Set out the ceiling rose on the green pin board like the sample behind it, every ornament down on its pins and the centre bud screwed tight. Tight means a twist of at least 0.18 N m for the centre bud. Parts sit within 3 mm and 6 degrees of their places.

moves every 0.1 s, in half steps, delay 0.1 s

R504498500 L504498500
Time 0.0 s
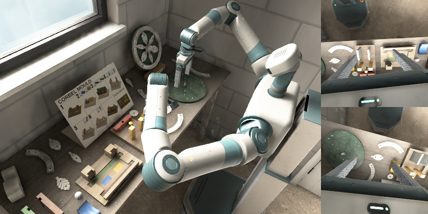C545 R546715520500600500451500413128e608639578 L508712427500600500451500413128e514657343

B504500496
B515500485
B527500474
B533500468
B529501472
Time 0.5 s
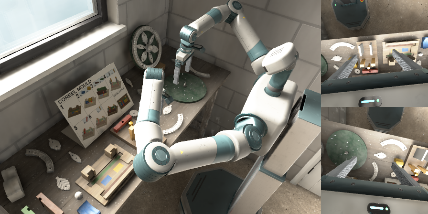C545 R542716534500600500445500417128e609640585 L497713443501600500445500417128e499657357

B518501483
hold
hold
hold
hold
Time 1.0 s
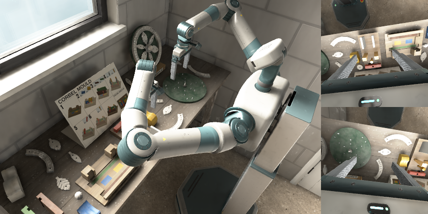C545 R543714535500600500443500418128e610639588 L497711445500600501443500418128e494657362

hold
hold
hold
hold
hold
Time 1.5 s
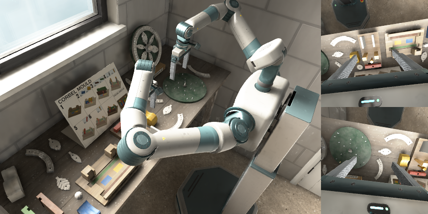C545 R542715536500600500443500418128e609639588 L496712447500600500443500418128e493657363

hold
R500500502
hold
R505504492500494500489
R509522457500472500500
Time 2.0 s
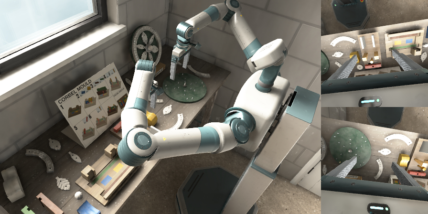C545 R542716536500600500445500417117e609639588 L496712447500600500443500418128e493657363

R512544419500446500478
R512570387500420500500e420534470
R514586373500404500485e407544461
R514600373498396500500e399558456
R513610379498394500485e395574452
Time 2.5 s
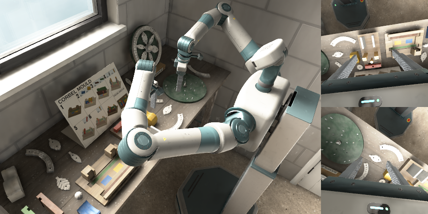C545 R544730515501600501495501400087e593646581 L495712447500600500443500418128e493658363

R508620386498394502500e396584448
R506624392498396502487e396592438
R502622396498398502500e403592433
R501616406498406500495
R499606430498424502500
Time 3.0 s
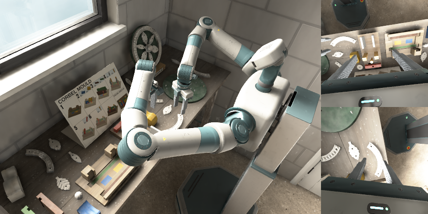C545 R544755492501600500565500424054e572664568 L496712447500600500443500418128e493657363

R501590458500446502500
R503558482500470502500
hold
R502506500
hold
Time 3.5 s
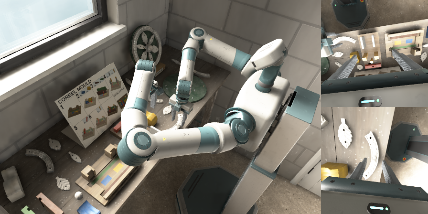C545 R544768487500600500582500443054e566673564 L496712447500600500443500418128e493657363

hold
hold
hold
R504498500
R506496500
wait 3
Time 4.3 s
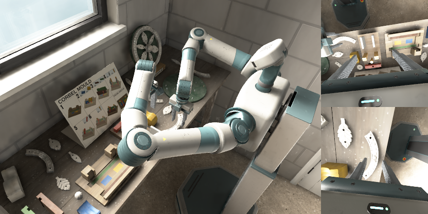C545 R544767487500600500582500442054e567673564 L496712447500600500443500418128e493657363

R502524500
R502548500
R502558500
R502548500
R502528500
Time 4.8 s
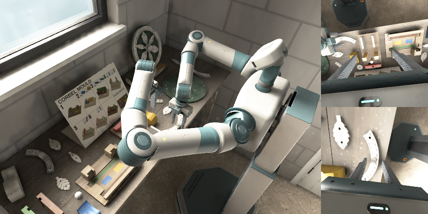C545 R544776487500600500582500442054e565679563 L495712447500600500443500418128e493657363

hold
hold
hold
R502498500500500500460
R502498500500500500460
R502498500500500500460
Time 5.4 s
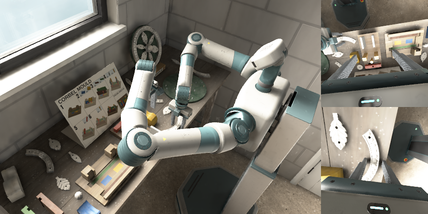C545 R544777487500600500582500442035e565680563 L496712447500600500443500418128e493657363

R502498500500500502490
R504498500500500502490
R504498500500500500490
hold
hold
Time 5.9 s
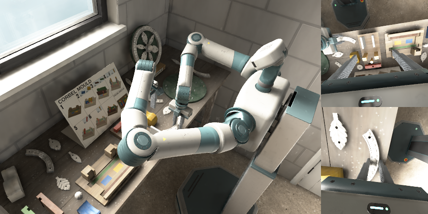C545 R544777487500600500582500442031e565680563 L496712447500600500443500418128e493657363

hold
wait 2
R506466506500508502500
R513434519500522502500e521452520
R524414550500552500500e546436552
R536418581500582500500e569436573
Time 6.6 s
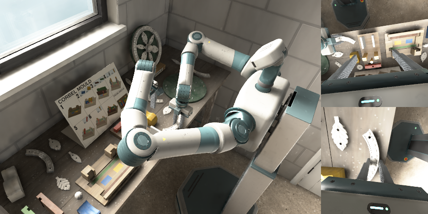C545 R545771488499600500577501437031e568674566 L495712447500600500443500418128e493657363

R538432609498602500500e593448595
R533444625500608500500e603460598
R522456634500610498500e609468594
R510462637500610498500e608478584
R498470638500612498500e605482574
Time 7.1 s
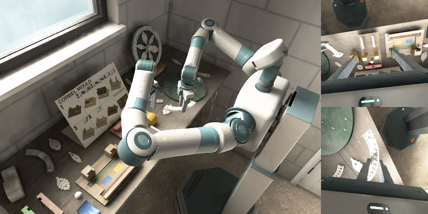C545 R551758515500600500506500400030e590665586 L496712447500600500443500418128e493657363

R490476640500612500500e600488564
R482482639502610500500e588494553
R477488641502610500500e579500544
R473496640502610500500e566506535
R471504640502610500500e558508530
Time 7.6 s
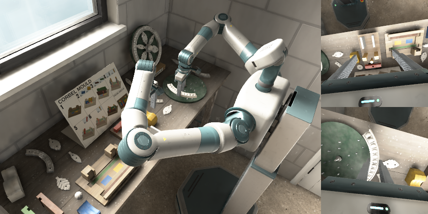C545 R547754541500600499438500422030e609664598 L496712447500600500443500418128e493657363

R472514638502610500500e544514523
R470522636502610500500e533520518
R470530634502610500500e525524516
R470532634502610502500e513526511
R472534632502610502500e505528508
